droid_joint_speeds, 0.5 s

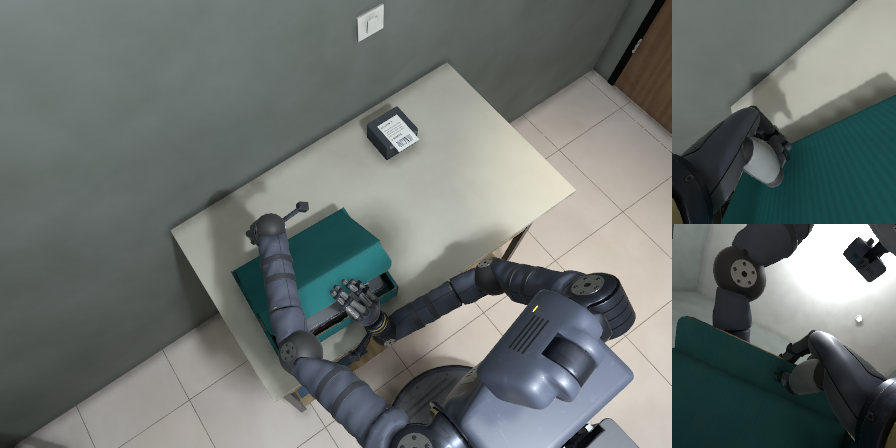R joints 38 2 -91 70 -120 -91 113, 463 124 1084, 86 19 47, -48 5 87, 0, tips 16 41 124, 23 55 125, 9 52 125, -13 52 121, -27 56 109. L joints 69 12 -63 42 48 -69 28, 721 153 936, -24 2 -97, -97 -2 24, 0, tips 21 -45 80, 17 -51 125, 6 -44 74, -10 -40 66, -22 -39 60. Torso joints 775. Base. Camera 102 300 2336, 36 -20 -91, -61 -79 -6

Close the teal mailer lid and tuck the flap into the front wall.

[0.00, 0.00, 0.00, 0.00, 0.00, 0.00, 0.00, 1.00, 0.000, 0.000, 0.000, 0.000, -0.002, -0.002, 0.001, -0.002, -0.002, 0.000, 0.000, 0.000, 0.003, -0.002, 0.000, -0.03, -0.02, -0.01, -0.01, -0.01, 0.02, -0.01, 1.00, 0.000, 0.000, 0.000, 0.000, 0.000, 0.000, 0.000, 0.000, 0.000, 0.000, 0.000, 0.000, 0.000, 0.000, 0.000, 0.000, 0.000, 0.000, 0.000]
